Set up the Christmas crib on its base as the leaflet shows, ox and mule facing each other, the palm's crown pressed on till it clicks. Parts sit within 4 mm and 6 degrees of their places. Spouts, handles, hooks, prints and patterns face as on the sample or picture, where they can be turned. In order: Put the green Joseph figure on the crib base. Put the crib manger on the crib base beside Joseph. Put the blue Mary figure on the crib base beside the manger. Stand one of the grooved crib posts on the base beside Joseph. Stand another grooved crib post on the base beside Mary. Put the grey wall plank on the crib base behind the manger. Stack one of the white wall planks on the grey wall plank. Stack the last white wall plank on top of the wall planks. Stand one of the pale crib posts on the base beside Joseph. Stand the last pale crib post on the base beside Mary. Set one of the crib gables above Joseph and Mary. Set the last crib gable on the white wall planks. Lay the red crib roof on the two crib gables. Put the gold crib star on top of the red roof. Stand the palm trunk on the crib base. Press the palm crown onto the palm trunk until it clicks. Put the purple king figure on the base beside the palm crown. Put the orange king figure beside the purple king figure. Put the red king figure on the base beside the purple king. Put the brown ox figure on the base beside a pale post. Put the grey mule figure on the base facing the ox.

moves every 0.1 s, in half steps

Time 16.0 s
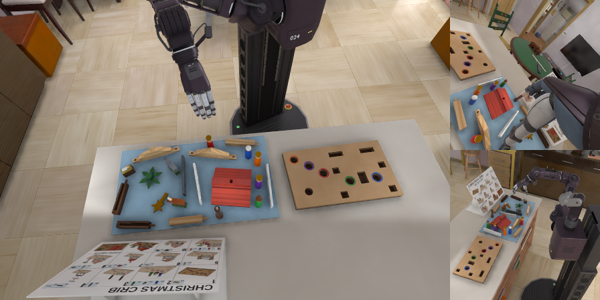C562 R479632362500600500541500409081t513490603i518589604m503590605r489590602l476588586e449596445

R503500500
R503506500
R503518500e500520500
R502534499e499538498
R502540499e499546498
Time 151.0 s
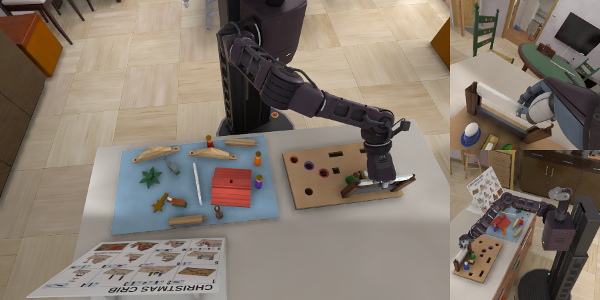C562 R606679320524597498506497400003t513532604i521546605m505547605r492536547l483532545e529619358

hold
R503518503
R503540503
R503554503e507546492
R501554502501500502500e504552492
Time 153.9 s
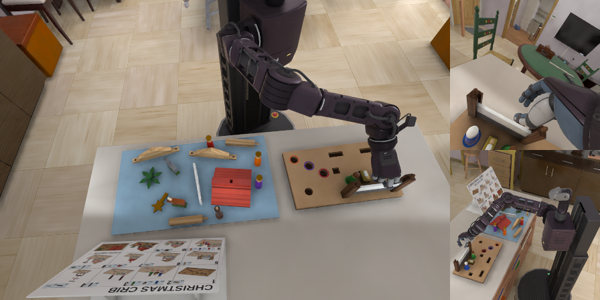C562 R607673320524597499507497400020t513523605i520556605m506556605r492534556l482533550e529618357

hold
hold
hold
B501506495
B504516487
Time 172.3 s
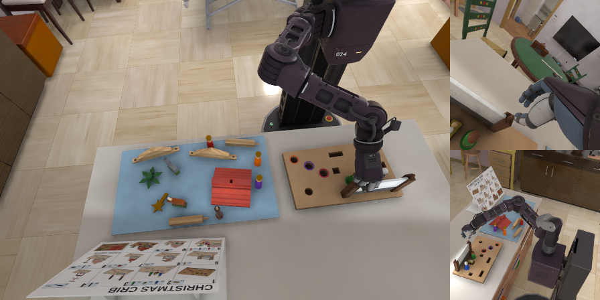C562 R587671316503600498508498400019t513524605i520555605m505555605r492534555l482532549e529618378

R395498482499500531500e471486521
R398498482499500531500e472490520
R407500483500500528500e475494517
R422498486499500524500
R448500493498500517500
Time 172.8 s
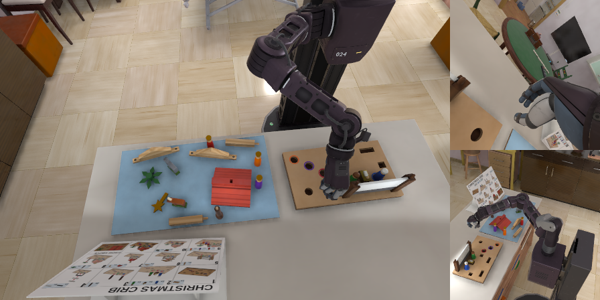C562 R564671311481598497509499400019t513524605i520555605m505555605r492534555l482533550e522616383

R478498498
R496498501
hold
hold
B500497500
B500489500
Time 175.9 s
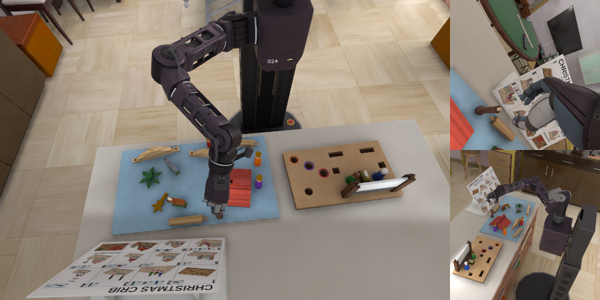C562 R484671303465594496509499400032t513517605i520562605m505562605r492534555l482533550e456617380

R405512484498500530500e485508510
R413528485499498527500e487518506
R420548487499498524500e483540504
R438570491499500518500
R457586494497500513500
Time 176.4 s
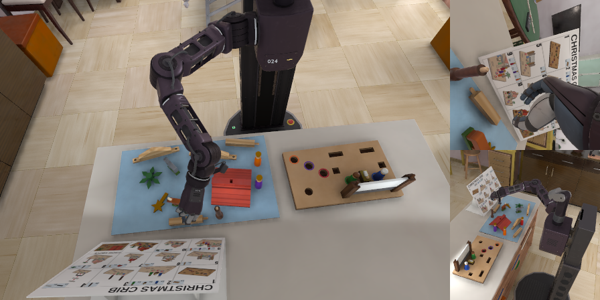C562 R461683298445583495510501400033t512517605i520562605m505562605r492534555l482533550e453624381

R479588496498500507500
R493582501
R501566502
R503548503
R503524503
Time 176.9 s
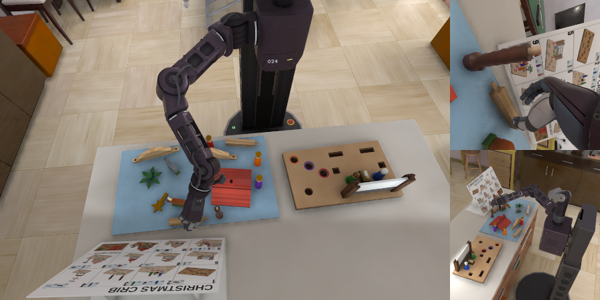C562 R459701298443582494510500401033t513517605i520562605m505562605r492534555l482533550e454634379

R501508502
hold
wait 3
R504496502
hold
hold
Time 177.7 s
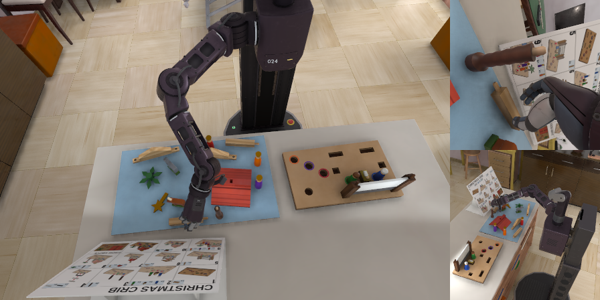C562 R459701298443582494510500401033t513517605i520562605m505562605r492534555l482533550e454635378

hold
R501514502500500503500
R500530503e508514494
R500534503e509514492
R500526503
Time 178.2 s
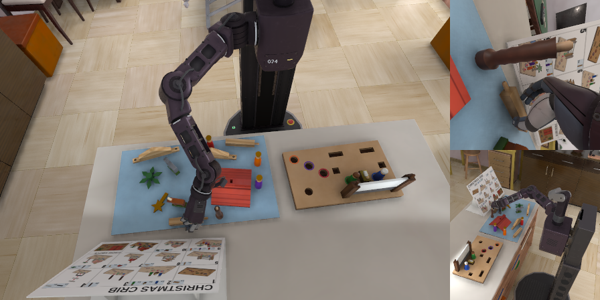C562 R459707298442582494510500401033t513517605i520562605m505562605r492534555l482533550e456637377

R501514502
hold
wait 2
Rt500506500i500495500m500495500
hold
Rm500495500
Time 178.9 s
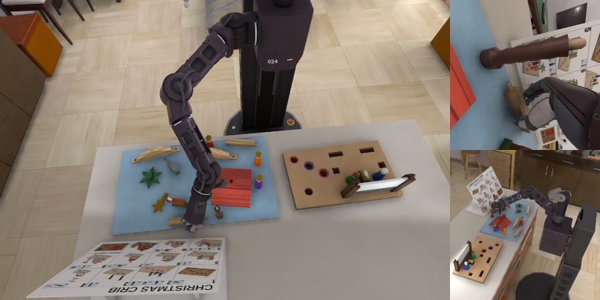C562 R459708298442582494510500401026t513521605i520559605m505559605r492534555l482533550e456638377

Rt500505500i500495500m500495500
Rt500504500m500495500
Rt500504500i500495500m500495500
Rt500504499i500498500m500498499
Rt501512496i499495498m500495497r500500499l500500499
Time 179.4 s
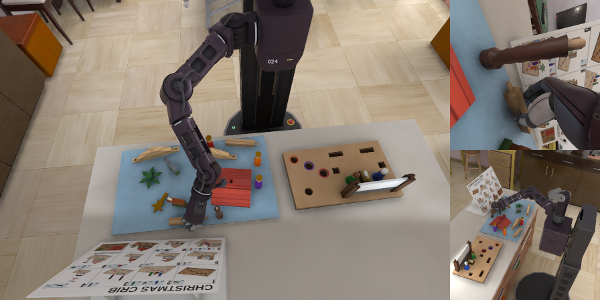C562 R459708298442582494510500401019t513523605i520555606m505555606r492534555l482533550e456638377

Rt502520493i499492497m500492496r500500497l500500498
Rt502521492i499491497m500490496
R501484502i499490497l501500498
R501460502m499489496r500500498l501500498e485490510
R503430503r500500498e478476518
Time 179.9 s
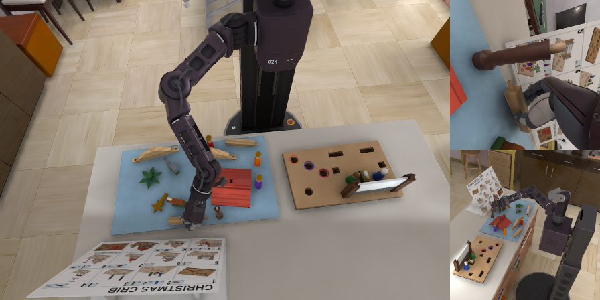C562 R459703298442582494510500401017t513525604i520555605m506555605r492534552l483533547e455637378

R503406503r500500498l500500498
R509394505500500497500
R523392510501500492500r500500498l500500498
R543400515503500485500
R566418521502500478500e498460510
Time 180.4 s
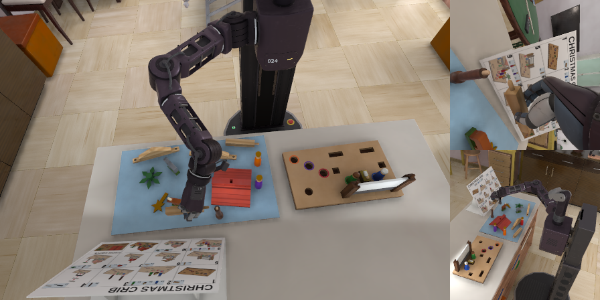C562 R465678300449586495510500401017t513525604i520555605m505554605r492533549l482533544e451626382

R584442528502500470500r500501498l500501499e501466507
R596464533502500465500
R602482534504500463500
R603494535504500463500
R604500534504500461500
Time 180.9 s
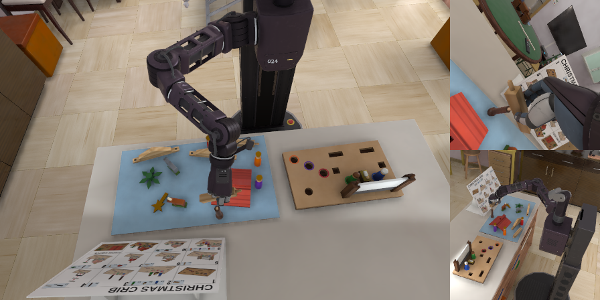C562 R488672308475597497510500401017t513525604i520555605m505554605r492534548l482534543e451622383

R603500535504498461500e505500496
R603498535503498462500
R603498535504500463500
R604498534504500461500
R603500535504500461500
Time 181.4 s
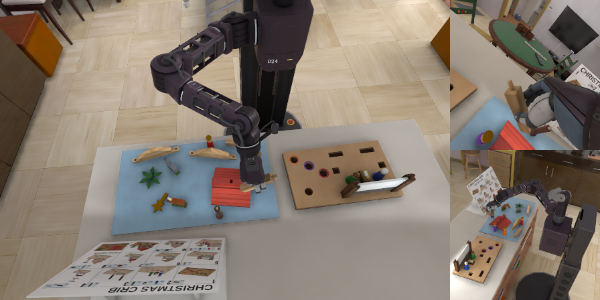C562 R518672318512599501511500401017t513525604i520555605m505554605r492534548l482534543e454624380

R600500535504500463500e514514486
R603500535504498463500e522510482
R604500534503498462500
R603500535503500462500
R603502535503500462500
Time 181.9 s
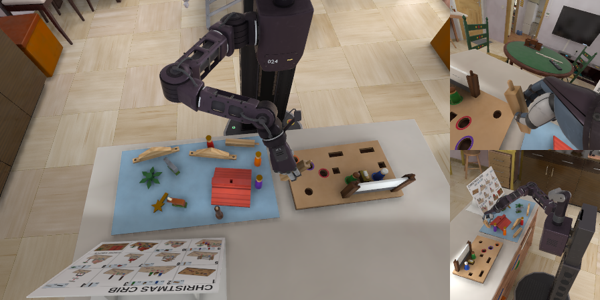C562 R543672326541591505511500401017t513525604i520555605m505554605r492534548l482534543e460628375

R602502534503500462500
R603504535504498461500
R603504535504498461500
R603512535504500463500e549558478
R602524534504500463500e553572483
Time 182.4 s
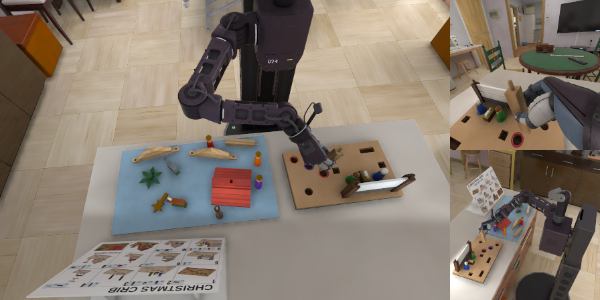C562 R570673336569572508512500401017t513525604i520555605m505554605r492534548l482534543e471641369

R589542531502500468500e552586491
R567562523503500475500
R541566516500500484500
R519560508499500493500
R507542502
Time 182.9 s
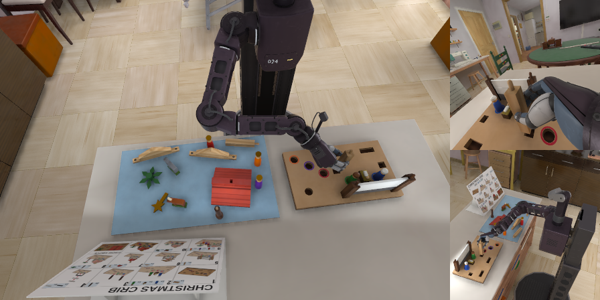C562 R585687341581557510512500401017t513525604i520555605m505554605r492534548l482534543e480661370

R501520502
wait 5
R501500502
hold
hold
R503500500t501519494r500501499l501499502
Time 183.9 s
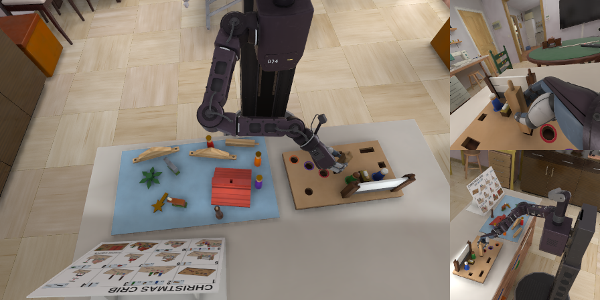C562 R585689341581557510512500401017t513525604i520555605m505554605r492534548l482534543e480663371

hold
R501500502
Rl501499501
Rt502520493
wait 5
R503502500
R503506500500500503500
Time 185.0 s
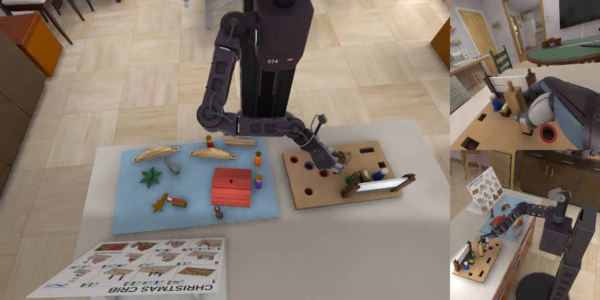C562 R585689340581557510512500401017t513525604i520554605m505554605r492535547l483532545e480664371

R503506500
R503506500
R503508503498500501500
R503510503
R501512502
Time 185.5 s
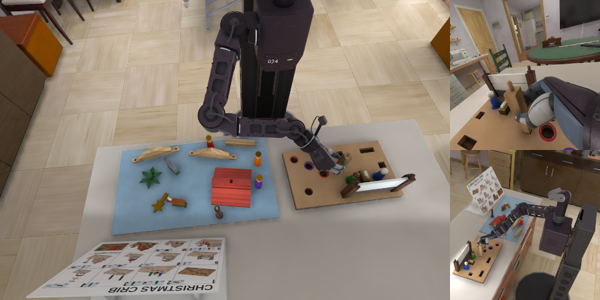C562 R586691340580559510512499401017t513525604i520554605m505554605r492535547l483532545e481665371

R501510502
R501510502
R501512502
R503512500
R503498500
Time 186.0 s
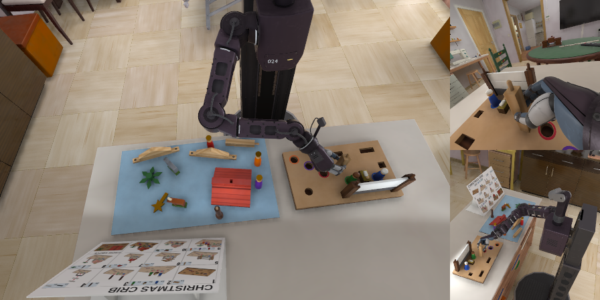C562 R585693340581558509512499401017t513525604i520554605m505554605r492535547l483532545e481666372

hold
hold
hold
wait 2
Rt501511497i499496499m500495498r500499508l499500504
R501504502t503528489i498487496m499487494r500499506l500501503
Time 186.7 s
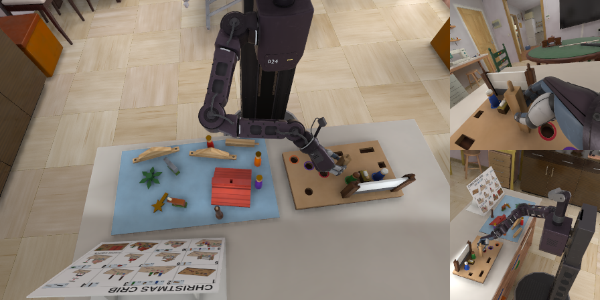C562 R586693340580559509512499401017t513525604i520555605m505554605r492534551l482532547e481666372

R500508503t506541476i497479491m499480489r499500503l500501500
R500512503t506543474i497478490m499478488r500500498
R501516502i497477490
R503518503r500500498l500500498
R503520503r500500498
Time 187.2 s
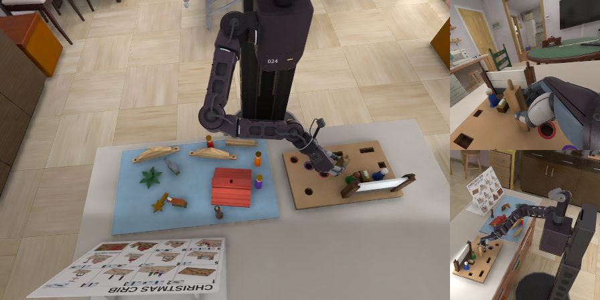C562 R585694340581558509512499401016t514526604i522554605m504554605r492534550l482533546e481667372

R503520503r500500498l500501498
R503522500
R503520500
R503500500500500500500t503541474r499501499l500501499
R503500500501500502500
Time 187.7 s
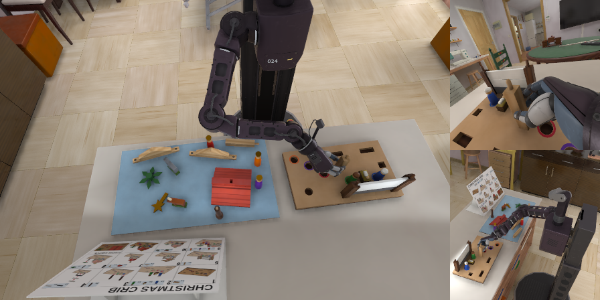C562 R585695340581558509512498401016t515526604i523554605m504554605r492535548l482535544e481669373

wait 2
Rr500501499l500500499
hold
Rt503540476m500479489
R501502502501502502500t500521492i497489497m500489496
Rt500499500i500501500m500500501r500499501l500500501
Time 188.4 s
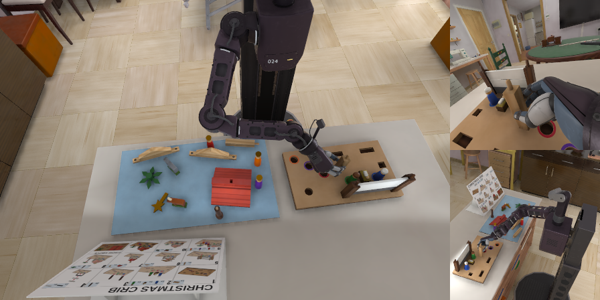C562 R585695340581558509512499401017t514525604i522554605m504554605r491536547l481535543e481668373

Rt500498500i500502500m500502500
Rt500496500i501504500m500504500
Rt499490500i500509500m500509499r500500502l501499502
Ri498508500m500509500r500498503l501499502
Rt499495500i498503500m501504500r500499505l501498503
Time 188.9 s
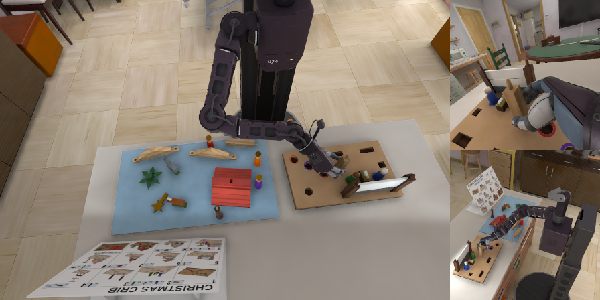C562 R585696340581559509512500401034t514517605i522563605m504563605r491534549l482534545e481668373

Ri498500500m501500500l501498503
R504484502t499501500r500500502
R504460502t499501500i499499500m500499500r500500502
R497434500500500503500l500500501
R486414498499500506500r500500502l500500501e484428480
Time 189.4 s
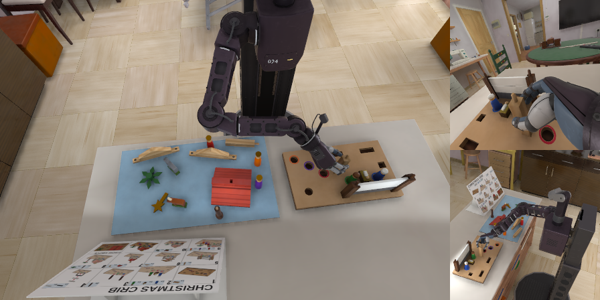C562 R585688340580559509512500401034t513516605i520562605m505563605r492533554l482532548e481664371

R461418496497498513500l500500501
R430442492498498522500l500500501
R406468488497498531500
R398482488496496534500l500501501e435420519
R398490488498496535500
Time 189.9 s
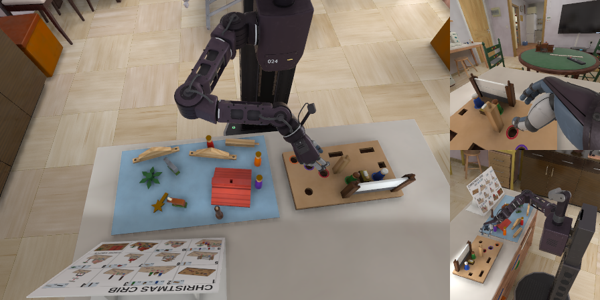C562 R563675337564576508514499401034t513516605i520562605m505562605r492533555l482533550e467643371

R398494488498498535500
R398496488495498535500
R398496488495496535500
R398496488495496535500
R398496488496498537500e459470535
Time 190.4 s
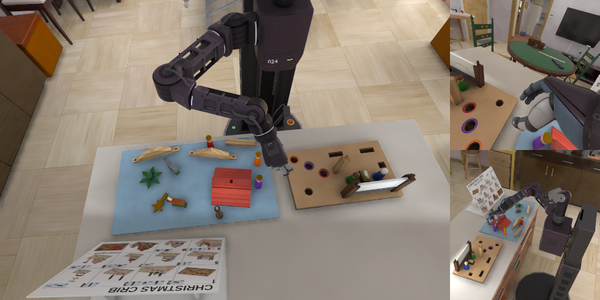C562 R535675333538592506516499401034t513516605i520562605m505562605r492533555l482533550e453632380

R398498488495498535500e460474537
R399498486496498534500e465478536
R400498488496498534500e465486536
R403496488495498535500e472486533
R413498491494498531500
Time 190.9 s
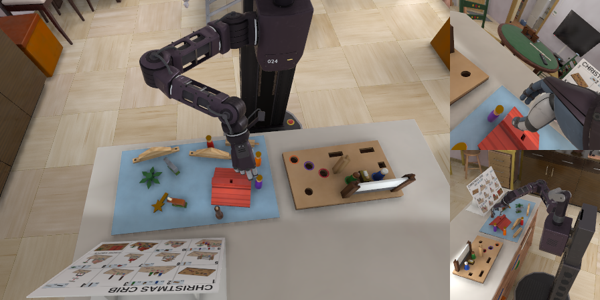C562 R508675329509600501518500402034t513516605i520562605m505562605r492533555l482533550e444627389

R427500492497498525500
R452498495498498517500
R480498498499500508500
hold
hold
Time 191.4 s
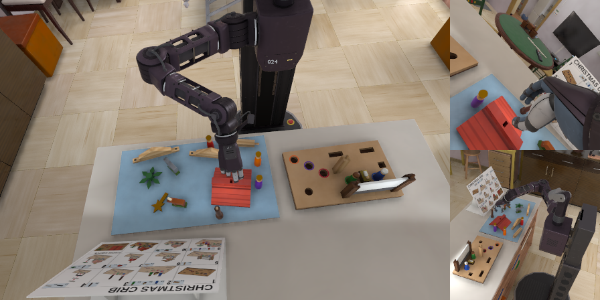C562 R499675327499600500519500402034t513516605i520562605m505562605r492533555l482533550e441627392

hold
hold
B500502499
B499508497
B497517493
B495526490
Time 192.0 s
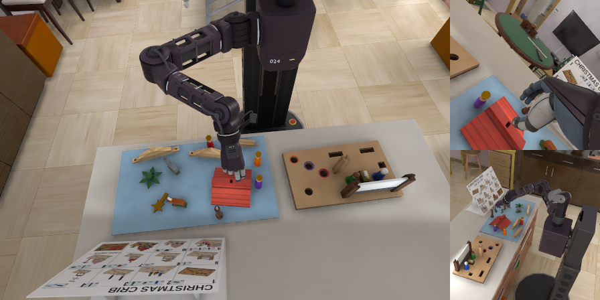C562 R501675329499600500517500402034t513516605i520562605m505562605r492533555l482533550e444626393

B494534487
B493541484
B492548481
B492554479
B491560476
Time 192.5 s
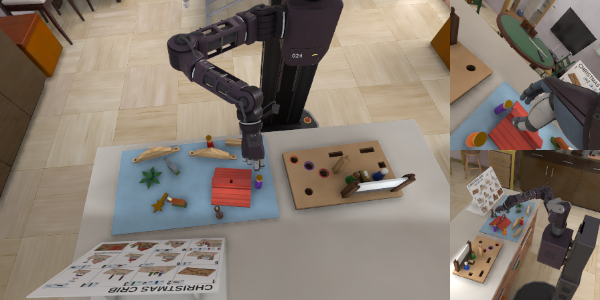C562 R515675336499600500512500401034t513516605i520562605m505562605r492533555l482533550e462626405

B490563475
B490566474
B490569473
B489572472
B489572471
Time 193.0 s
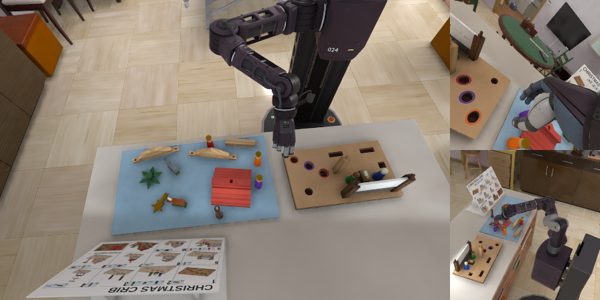C562 R541675348499600500501500400034t513516605i520562605m505562605r492533555l482533550e493627420

B489570472
B489568473
B490566474
B491562476
B491557478
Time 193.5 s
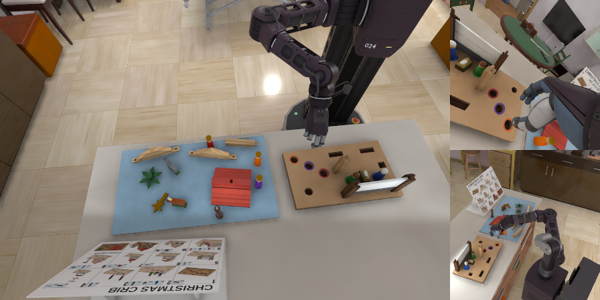C562 R565675355499600500491500400034t513516605i520562605m505562605r492533555l482533550e524627432

B491552479
B493546482
B494539485
B495530488
B496522491
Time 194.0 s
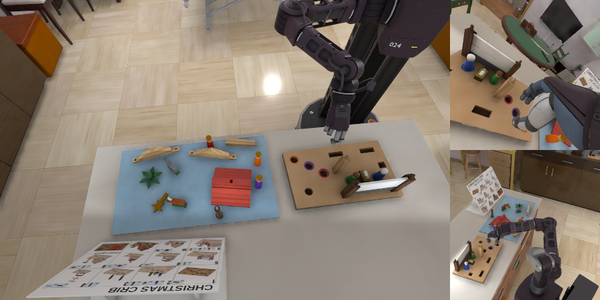C562 R580675359499600500485500401034t513516605i520562605m505562605r492533555l482533550e545627438

B498513495
B499506498
hold
R500500500
hold
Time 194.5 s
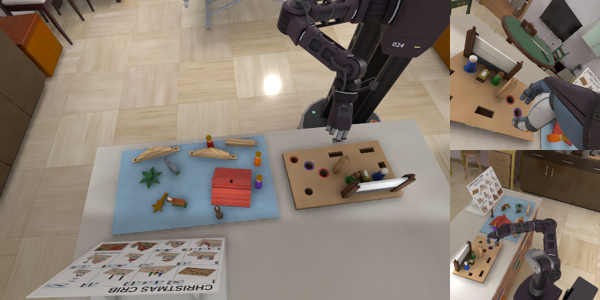C562 R581675359499600500485500401034t513516605i520562605m505562605r492533555l482533550e548627439

hold
R477498506502500509500
R443498512502498519500
R417500518504498527500
R404500521505498532500
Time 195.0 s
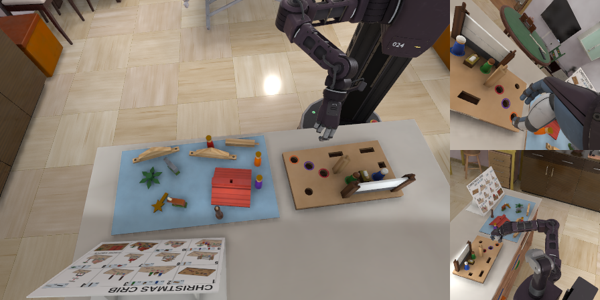C562 R570675361488599502486500401034t513516605i520562605m505562605r492533555l482533550e547627443

R399500522505498535500
R399500522505498535500e492502535
R401500521505498535500e494500531
R401498521505498535500
R399500522505496535500
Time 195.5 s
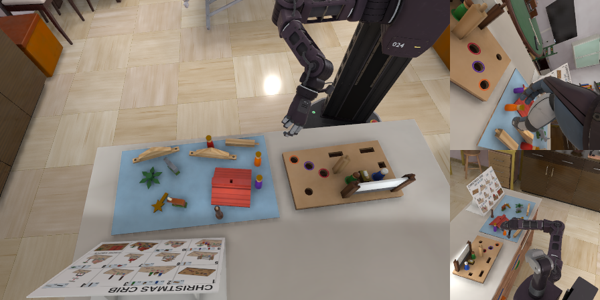C562 R543675366459591505488500401034t513516605i520562605m505562605r492533555l482533550e545628451

R398504523505496535500
R399516522505498535500
R405530522504498533500
R421554517503498526500
R437574515502500522500
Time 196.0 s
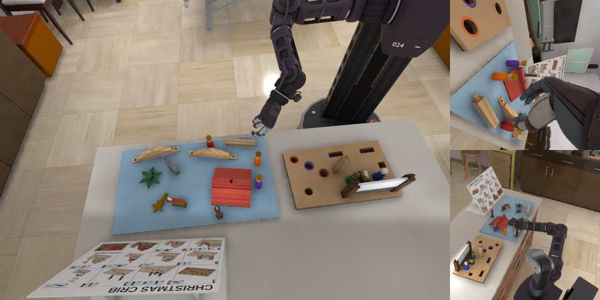C562 R517681371435576507490500400034t513516605i520562605m505562605r492533555l482533550e544633457

R461586509501500514500e501522489
R481584505499498508500e499520480
R494572502
R500554500
R503528500500500500500
